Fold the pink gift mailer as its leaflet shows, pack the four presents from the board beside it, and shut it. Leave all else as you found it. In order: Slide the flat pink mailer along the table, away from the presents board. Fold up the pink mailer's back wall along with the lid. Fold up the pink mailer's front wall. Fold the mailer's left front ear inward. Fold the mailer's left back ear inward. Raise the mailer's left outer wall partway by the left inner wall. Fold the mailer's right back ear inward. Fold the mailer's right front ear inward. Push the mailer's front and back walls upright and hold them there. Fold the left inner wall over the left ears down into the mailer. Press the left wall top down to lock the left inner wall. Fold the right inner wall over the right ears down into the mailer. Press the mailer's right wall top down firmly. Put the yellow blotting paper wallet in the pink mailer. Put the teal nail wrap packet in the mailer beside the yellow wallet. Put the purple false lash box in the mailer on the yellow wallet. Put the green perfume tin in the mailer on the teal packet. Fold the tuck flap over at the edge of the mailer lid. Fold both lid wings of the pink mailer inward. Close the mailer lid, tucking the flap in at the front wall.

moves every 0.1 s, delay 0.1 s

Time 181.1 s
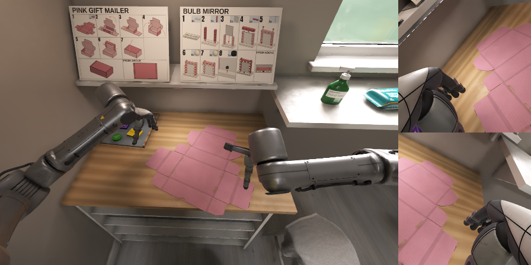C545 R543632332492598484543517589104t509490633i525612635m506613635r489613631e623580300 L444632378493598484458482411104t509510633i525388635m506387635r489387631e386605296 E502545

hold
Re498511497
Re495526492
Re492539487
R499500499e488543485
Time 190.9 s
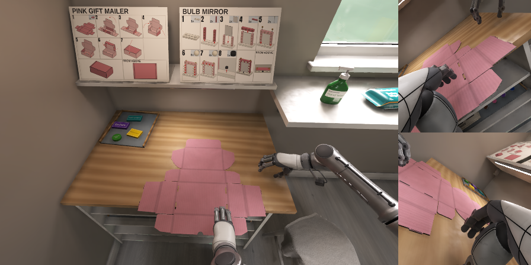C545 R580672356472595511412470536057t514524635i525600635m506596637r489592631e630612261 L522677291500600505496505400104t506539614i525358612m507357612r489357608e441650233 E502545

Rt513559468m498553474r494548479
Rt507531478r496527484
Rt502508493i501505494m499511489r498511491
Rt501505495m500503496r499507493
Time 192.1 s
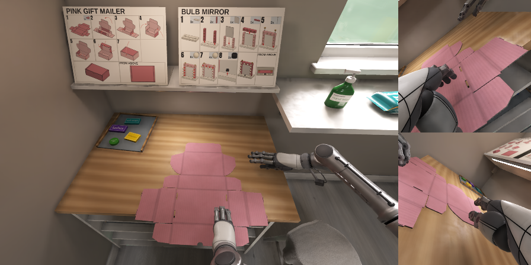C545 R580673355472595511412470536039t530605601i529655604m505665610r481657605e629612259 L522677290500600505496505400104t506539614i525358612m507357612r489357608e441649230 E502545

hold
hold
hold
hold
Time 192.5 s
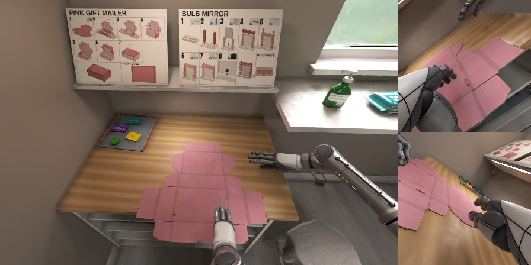C545 R580672357472595512412469536039t530605601i529655604m505665610r481657605e629612262 L522677291500600506496506400104t506539614i525358612m507357612r489357608e441650234 E502545

hold
hold
hold
R496519502501492504500 L499507493
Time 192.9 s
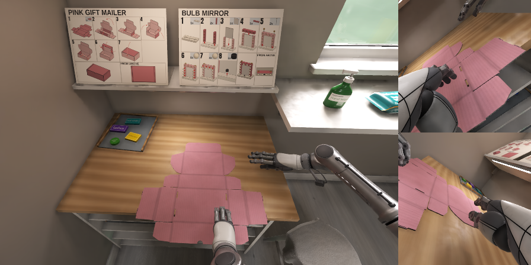C545 R580672357472595511412469536039t530605601i529655604m505665610r481657605e630612261 L522677291500600506496506400104t506539614i525358612m507357612r489357608e441650233 E502545

R493538505502485508500 L498514486
R490544506502483510500 L497517483
R490540506502484509500 L497517484
R492527503502488506500 L498517488
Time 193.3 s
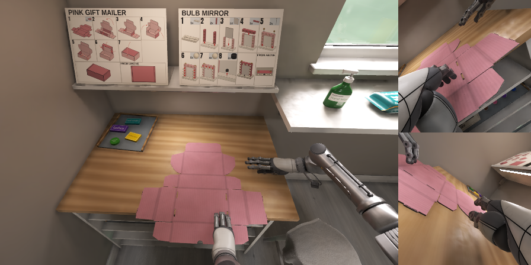C545 R577684358461592508411460520039t530605601i529655604m505665610r481657605e619617272 L522682286500600506496506400104t506539614i525358612m507357612r489357608e439649230 E502545

R495511500 L499516493
L499511496
R499499498 L499507497
R487499502500499500500
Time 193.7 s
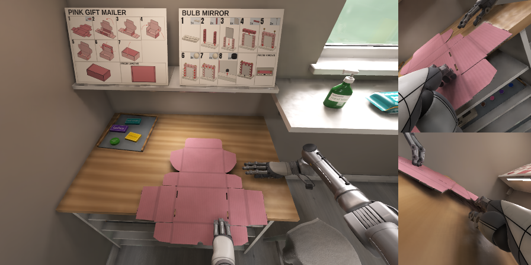C545 R575692359455589505412454510039t530605601i529655604m505665610r481657605e610618282 L522688283500600507496507400104t506539614i525357612m506355610r489357608e438649227 E502545

R468499505500498500500 Lm500504503
R456499507500497500500
R453499506500497500500 Lm501505504
R455499506500497500500e482503511
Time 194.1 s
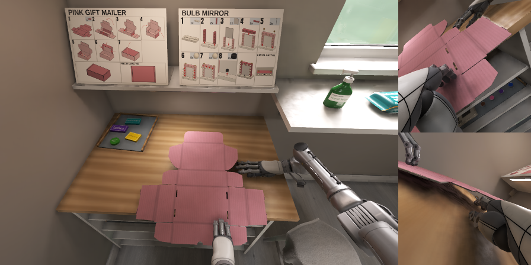C545 R564692361455589504411454507039t530605601i529655604m505665610r481657605e606620283 L522688283500600507496507400104t506539614i525358612m506355610r489357608e437649227 E502545

R455499506500497500500 Lm500505504
R468499504500498500500 L499494502500500500500m500506504e500501506
R485499501 L499485506502500500500
L499482517503500499500
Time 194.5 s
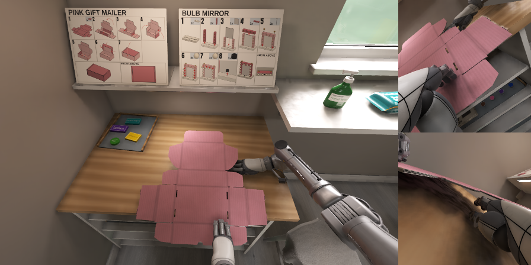C545 R548692363455589501411455504039t530605601i529655604m505665610r481657605e599621287 L522688283500600507496507400104t506539614i525358612m507358613r489357608e438649228 E502545

Rm500499501 L499487529503500499500m500498499
L498495534503500500500m500497498
Rm500499502 L498501532504500500500m500497498e500500523
L498509521504500500500e497499517
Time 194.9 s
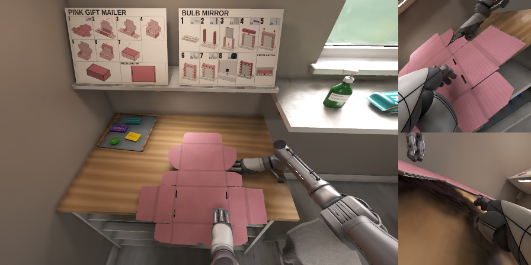C545 R547692363454589502411454504038t530605601i529655604m505665611r481657605e598622287 L522683294500599512496512401104t506539614i525358612m507359614r489357608e438650234 E502545

Rm500501499 L498516508m500499499e496499507
L499518499e497500501
Ri500501500 L499519498
L499516499499500500500
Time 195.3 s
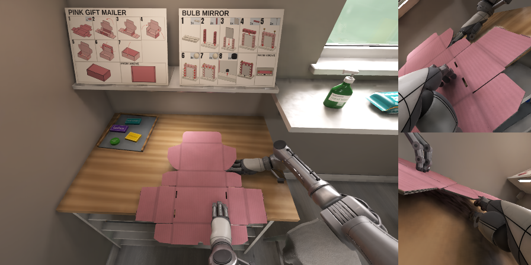C545 R547692363455589502411455504038t531605601i529654606m505665611r481657605e599622287 L522687300500599516496516401104t506539614i525356611m506355609r489357608e437650238 E502545

Lm501505505
L498508500i500504503m501506506
Li501505504m501507507
Ri500502498 Li501506504m501508508
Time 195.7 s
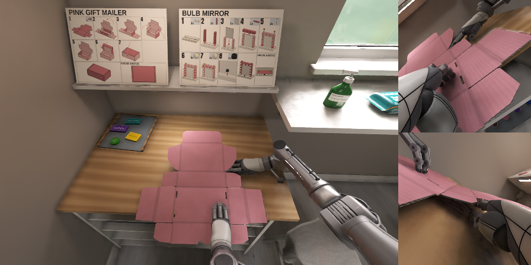C545 R547692363455589502411455504038t531605601i529654606m505665611r481657605e598622288 L522690300501598521496521402104t506539614i525354609m506353608r489357608e437650238 E502545

R501487498500500496500i501502497 Li501506504m502509508
R502472495500500490500m500501499 Li500506504m502509508
R503463489500499486500 Li500506504m502510508
R503463483501500485500i500504495 Li500506505
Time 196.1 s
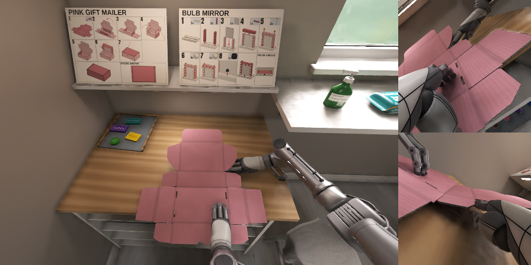C545 R548688363462592502408462504037t530605601i529652608m505665611r481657605e604621284 L522689300501598521496521402104t506539614i525356610m506354609r489357608e437650238 E502545

R502465480501500484500 Lm502511509
R501467477502500484500i501506492 L498509499493501500500m502512509
R500469475503500484500t500499501i502506491 L498509499m502513510
R498472471504500485500i503506491 Lm503514510
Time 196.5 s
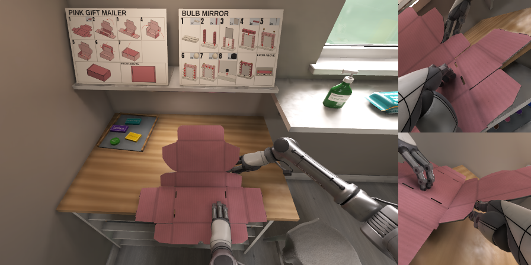C545 R551674355485599504401485504037t530605601i527651610m505666610r481657605e618615278 L522689301501597522497522403104t506539614i525356611m505353609r489357608e436650238 E502545

R497482467505500490500t500499500i503507490 Li501507505m503515510
R496493463507499495500t500500499i504507489 Lm504516511
R496504461507499499500i505508488 Lm505516511
R495511462506499500500t500499501i507509486 Lm505517511
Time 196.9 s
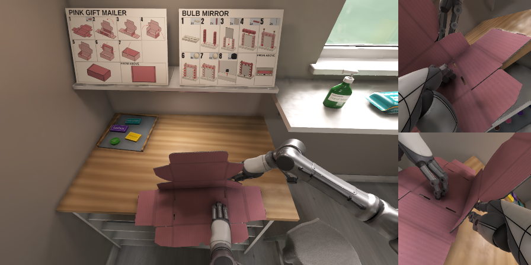C545 R552667343501599512400501505039t530604602i525651609m505666610r481657605e627612268 L522689301501597524497524403104t506539614i524357611m504354610r489357608e436650238 E502545

R495516467503498500500t500499502i507510485
R498519475t500502499i508507487 Li501501501m503512507
R499509492i507505490 Li501499500m502511507
R500491511i507504490
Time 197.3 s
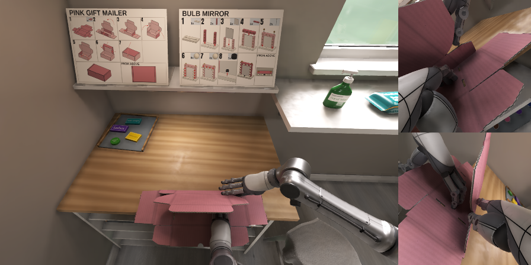C545 R551673330501599517400500505044t530603603i528659599m505666610r481657605e629615256 L522689301501597522497522403104t506539614i525362614m508360614r489357608e437650239 E502545

R501481526498499500500 Li500498499m502510506
R501482531496499500500i502502494 Lm502510506
R501489532494499500500i500499498 Li500498499m501509506
R501494530493500501500i499498501 Li500498499m501508506
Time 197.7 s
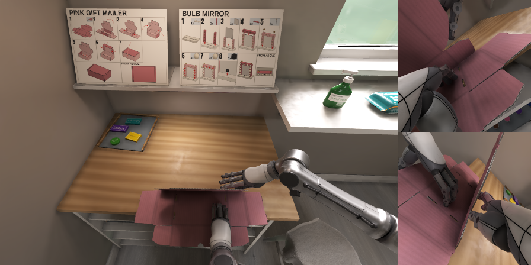C545 R551668338501599514400500504043t530605601i533663590m505666610r481657605e628612264 L522689301501598522497522402104t506539614i525360614m508360613r489357608e437650238 E502545

R500500527494500502500i499496504 Li500499499
R499505523496500504500i498498505 Li499499499m501507506
R499510519498499507500i498498505
R500513517499499510500i498497507 Lm501507505
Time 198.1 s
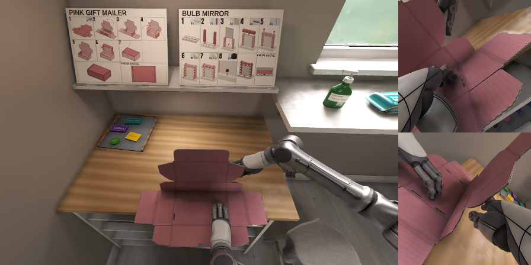C545 R551668349497600506400497504042t530605601i532660593m505666610r481657605e624610276 L522689301501598522496522402104t506539614i525358612m507359613r489357608e437650238 E502545

R510509519499500507500i498497507 Lm501506505
R525502521499501502500
R542496515499503499500i499498504 L498500500m501506505
R554496504498504497500i499497504 L498490500m501506505
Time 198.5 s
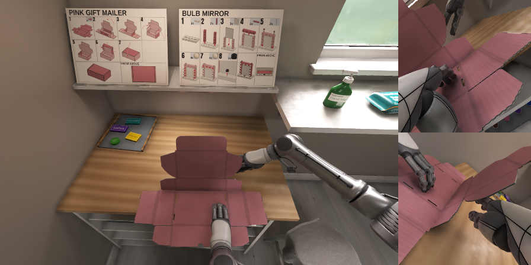C545 R556671357488599504401488504041t530605601i529658601m505666610r481657605e621611279 L522690300501598521496521402104t506539614i525357612m507359613r489357608e437650238 E502545

R560496497498504496500i500498503 L497481497
R561497494498504496500 L496475494498500500500m500501501e500500499
R543497495 L496480494m499495496
R518498497 L497491497m499494495
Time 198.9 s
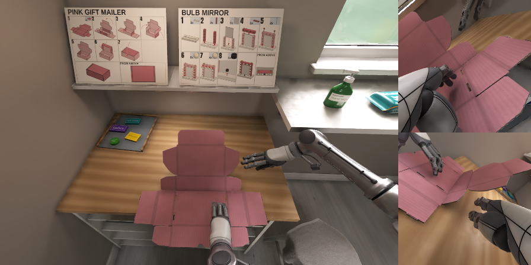C545 R580670357492600501401492510039t530605601i529655604m505666610r481657605e628604274 L520683299501598517496517402104t506539614i525357612m508364617r489357608e436649237 E502545

Lm499495496
hold
hold
hold
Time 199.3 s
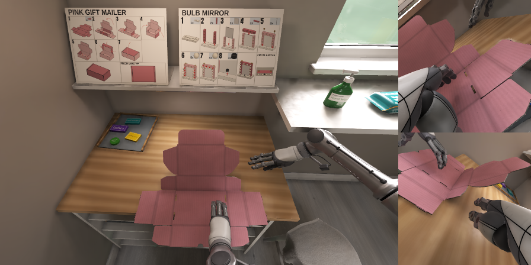C545 R585670357492600501401492511039t530605601i529655604m505666610r481657605e630603274 L520681298501599517496517402104t506539614i525357612m507358612r489357608e436650237 E502545

L500499498
L499499498
R499499500
hold
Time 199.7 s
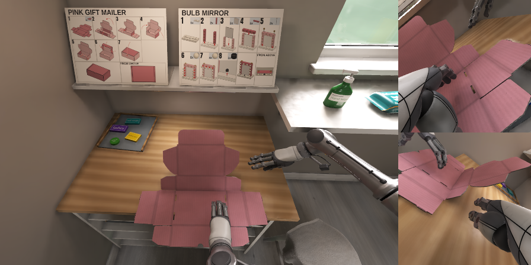C545 R585670357493600501401493511039t530605601i529655604m505666610r481657605e630603274 L520680298501599517496517402104t506539614i525357612m507358612r489357608e436650237 E502545

hold
hold
B498500500
B489500500
B473500500
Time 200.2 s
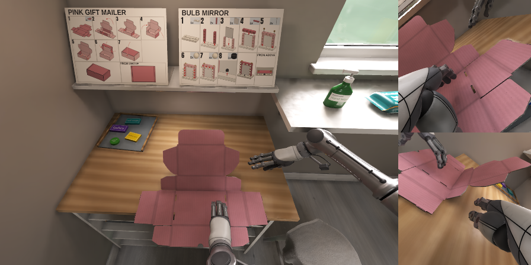C545 R585670357493600501401493511039t530605601i529655604m505666610r481657605e630603274 L520680298501599517496517402104t506539614i525357612m507358612r489357608e436649236 E502545

B458500500
B448500500
B446500500
B450500500
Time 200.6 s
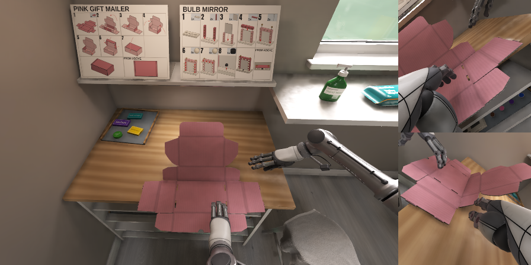C545 R585669356493600501401493511039t530605601i529655605m505666610r481657605e630603272 L520680297501599517496517402104t506539614i525357612m507358612r489357608e436649235 E502545

B460500499
B475500499
hold
hold
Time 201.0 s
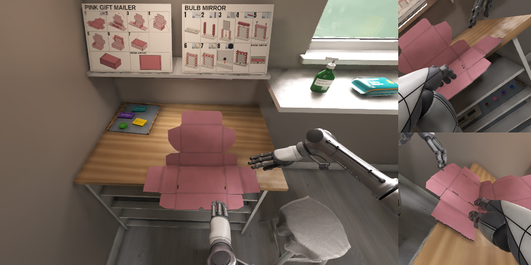C545 R585669358493600501401492511039t530605601i529655605m505666610r481657605e630603276 L520680299501598518496518402104t506539614i525357612m507358612r489357608e436650239 E502545

hold
hold
hold
hold
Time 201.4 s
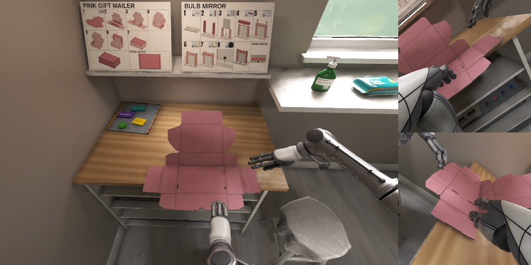C545 R585670357493600501401493511039t530605601i529655605m505666610r481657605e630603273 L520681298501599517496517402104t506539614i525357612m507358612r489357608e436649236 E502545

hold
hold
hold
hold
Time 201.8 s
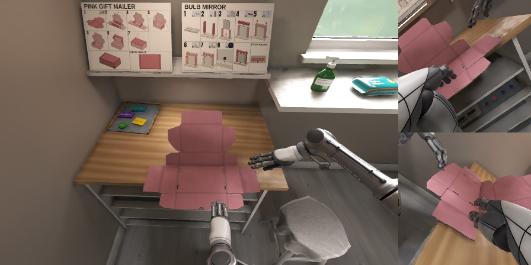C545 R585670357493600501401493511039t530605601i529655605m505666610r481657605e630603274 L520681298501599517496517402104t506539614i525357612m507358612r489357608e436650237 E502545

hold
Rt498494507i499496505m500498502
Rt492467526i498486514m501488511r501495505
Rt485430536i497470524m501475519r504483515
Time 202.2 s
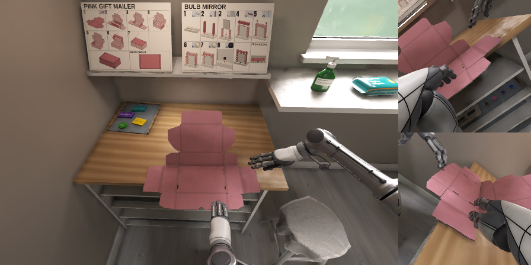C545 R585670357493600501401493511040t530604602i529654605m505666610r481657605e630603274 L520680298501598517496517402104t506539614i525357612m507358612r489357608e436650237 E502545

Rt482406527i497469522m502463520r506475519
Rt486419510i498472516m501463515r506471517
Ri499483508m501475508r504479510
Rt496475495m500485503r502483507
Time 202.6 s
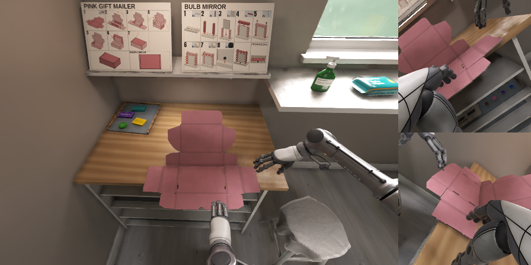C545 R585670357493600501401493511093t512515638i526621631m506628633r487632625e630603274 L520680298501599517496517402104t506539614i525357612m507358612r489357608e436650236 E502545

Rm500493500r501489504
Rr500493502
Re491513498
Re481529494
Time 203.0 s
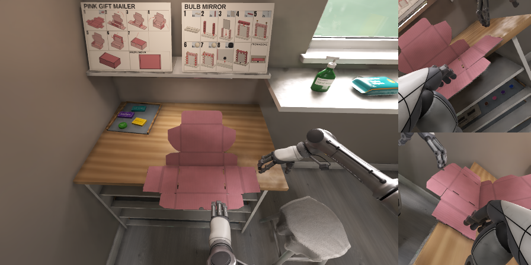C545 R585670357493600501401493511104t509491633i525612635m507613635r489614631e630603274 L520680298501599517496517402104t506539614i525357612m507358612r489357608e436650237 E502545

Re472537493
Re467537496
Re463535499
Re460532502
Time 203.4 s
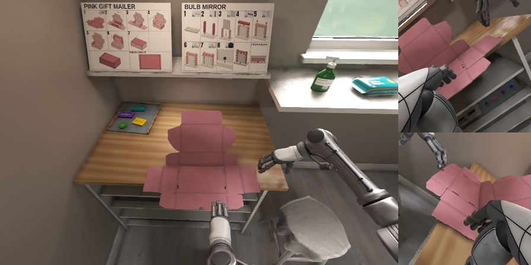C545 R585670357492600501401492511104t509490633i525612635m506613635r489613631e620617271 L520681298501599517496517402104t506539614i525357612m507358612r489357608e436650237 E502545

Re458528506
Re456524509
Re454520512
Re456514514
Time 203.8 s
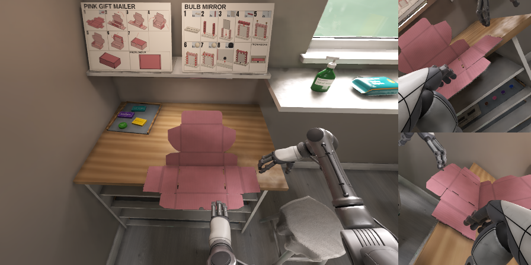C545 R585670357492600501401492511104t509490633i525612635m506613635r489613631e603629272 L520681298501599517496517402104t506539614i525357612m507358612r489357608e436650237 E502545

Re471507511
hold
hold
hold
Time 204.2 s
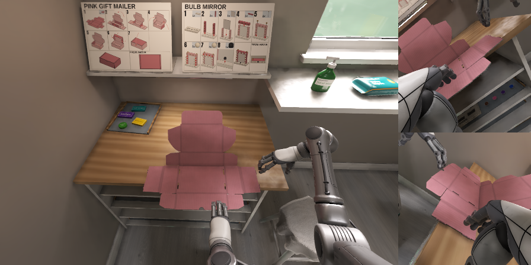C545 R585670357492600501401492511104t509490633i525612635m506613635r489613631e591633275 L520681298501599517496517402104t506539614i525357612m507358612r489357608e437650236 E502545

hold
R475498500500500499500t501505500i500497500m500497500r500497500e501502496 L496499498500501500500
R452497501500501498500t501508500i500494500m500493500r500494500e501504492 L494499497501502500500
R440497500t502511500i500491500m500490500r500491500e490507494 L493498496501503499500
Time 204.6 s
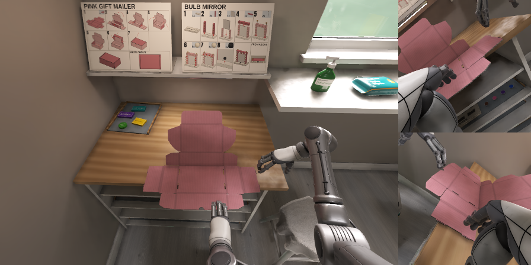C545 R581670357493600501401493511104t509491633i525611635m506612635r489613631e591633275 L520681298500599517495517402104t506539614i525357612m507358612r489357608e436649236 E502545

R440497500500501499500t502510500i500491500m500489500r500490500 L493498496501503499500
R440498500500501499500t502510500i500490500m500489500r500489500 L493499496501503500500
R441498501500501499500t502511500i500489500m500489500r500489500 L494498496501503500500
R442497501500501499500t501506500i500489500m500489500r500489500e481503504 L494498496501503500500
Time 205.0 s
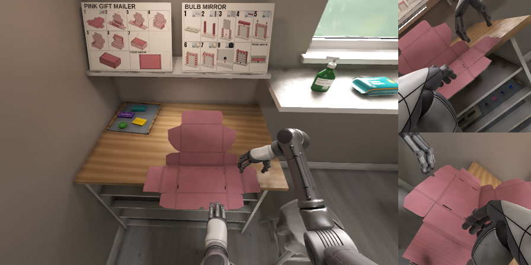C545 R557669358496600500401496512079t511504633i525599635m506599635r489600631e584636274 L518680297502598519491519402104t506539614i525357612m507358612r489357608e432649236 E502545

R442497500500501499500t501505500i500495500m500495500r500495500e485501506 L494499496501503500500
R442497500500501499500t501505501i500495500m500495500r500495500e489498508 L494499496501503500500
R442498500500500499500t500506500m500499500r500496500e492495512 L494498496501503500500
R443499500500500499500t501517499i499491500m500496500e492494514 L494498496501503500500
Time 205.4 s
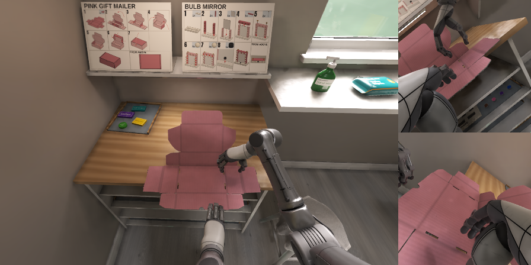C545 R533668358498600500401498514061t512512634i525590635m506590635r489591631e577637276 L515680295502598520487520403104t506539614i525357612m507358612r489357608e427649236 E502545

R448504500500501499500t500501500i500499500m500498500e493493515 L493501496502505499500
R464515501e498494511 L486511498509511497500
R482527501e506495506 L479523500517518494500
R495527501e506498502 L477535501520520493500
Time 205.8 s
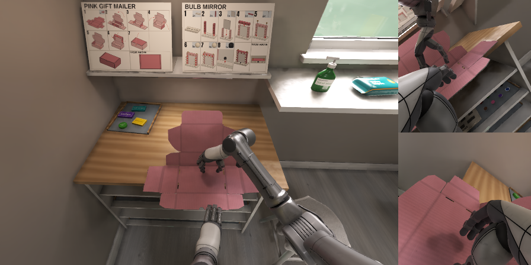C545 R513671359501600499401501514051t513519634i525586635m506587635r489587631e574634282 L512681295506597525479526406104t506539614i525357612m507358612r489357608e418647237 E502545

R501518501e503500500 L480543502519518493500
R505508507501502500500t500499500 L489549504515511493500
R509503512501503500500 L497550505511505494500e507501518
R508503511 L502533504506502496500
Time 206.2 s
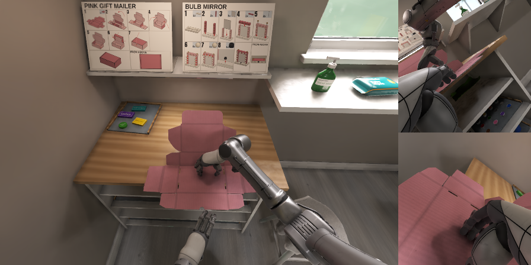C545 R512678360500600500401500515054t513516634i525587635m506586635r489587631e576633283 L506697297523585547462552424104t506539614i525357612m507358612r489357608e402641244 E502545

L501512502
hold
Rt500498500i499499500
R503503499500501500500
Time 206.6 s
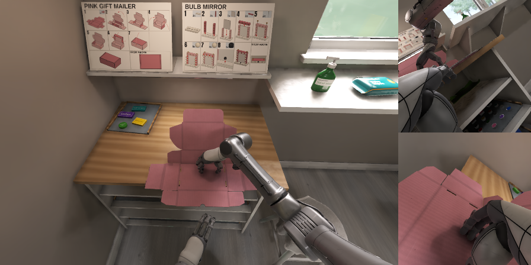C545 R513678363500600500401500517054t513516634i525587635m506586635r489587631e576632284 L506706298527582551463558427104t506539614i525357612m507358612r489357608e405642248 E502545

Rm500501501 Le501502488
Rt500498501 Le502503477
Le504503472
Le504502479
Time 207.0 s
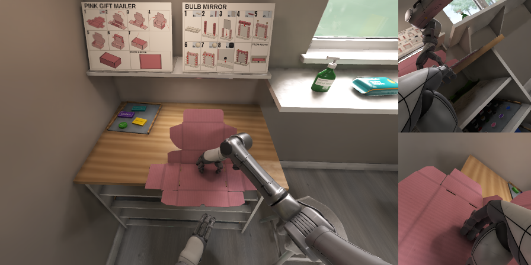C545 R513678363499600500402499518054t513516634i525587635m506586635r489587631e576633284 L506705298527582551463557427104t506539614i525357612m507358612r489357608e405642243 E502545

Rt499497500
hold
Rt499496500
hold
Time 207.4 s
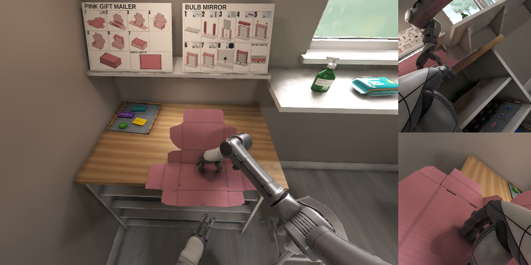C545 R513679363500600500402500518054t513516634i524586635m507587635r489587631e576633284 L506706298526582551463557427104t506539614i525357612m507358612r489357608e406643237 E502545

hold
R502506499t499496500 L501499513500499500500
R502508499 L502498526
Rt499496500 L503498533500498500500
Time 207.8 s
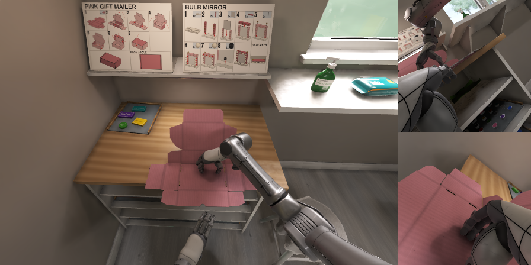C545 R513679364500600501402500518054t513515634i524586635m506586635r489587631e576633284 L506705302526582551463558427104t506539614i525357612m507358612r489357608e406643239 E502545

Ri501501500 L502497530
Rm500503500 L501486517
Rm500503501 L500473504m499498499
Ri500502501 L500467502
